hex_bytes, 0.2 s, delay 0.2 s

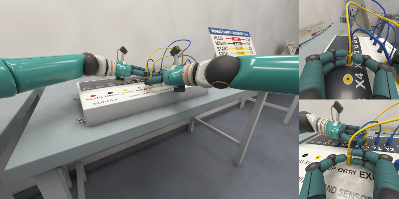R 2 109 447, -69 23 68, 70 -1 71, 10, tips 0 -15 129, 12 12 130, -12 13 130. L -14 110 556, 82 23 53, 55 0 -84, 10, tips 0 15 130, 12 -12 130, -12 -13 130. Base. Head 0 23. Camera 983, 0 39 92, 100 0 0

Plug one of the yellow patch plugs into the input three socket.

800800800800800800DD18008117F88008008008007EA7FC8037FE7FD800800800DD38007FA7ED80081D7FF800800800800800800800800
